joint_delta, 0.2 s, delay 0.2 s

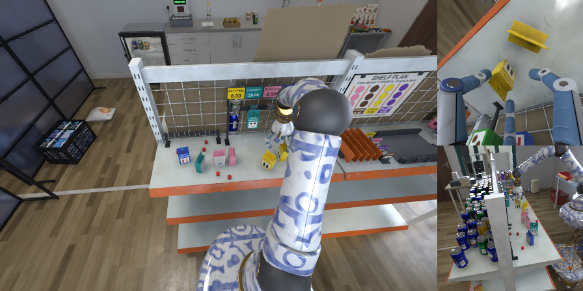R joints 21 33 4 89 -13 57 -37, 536 -202 95, -2 -16 -99, 90 42 -9, 74, tips 0 -45 146, 39 22 147, -39 22 147. Torso joints 558. Base. Camera 19 142 682, 68 -8 -73, -11 -99 0

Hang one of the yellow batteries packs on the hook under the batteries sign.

R499518496518495463508499t500501500i500500500m500500500 B500500500
